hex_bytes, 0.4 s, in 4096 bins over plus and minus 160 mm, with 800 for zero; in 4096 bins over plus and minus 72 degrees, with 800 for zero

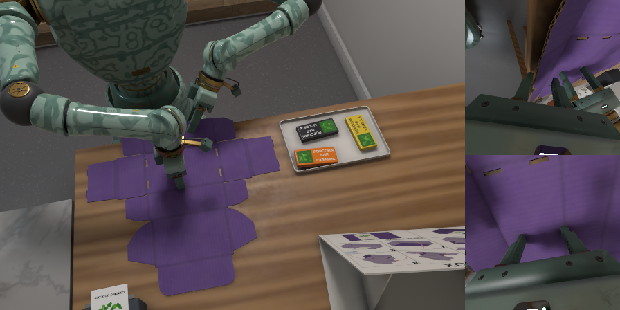R -158 861 460, 0 100 0, 21 0 -98, 71. L -130 836 593, -43 76 -48, 16 -46 -87, 37. Base. Camera 876, -1 86 51, 100 2 0

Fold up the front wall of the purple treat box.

8008008008008008005857D99A67C288271B7ABC89800800800
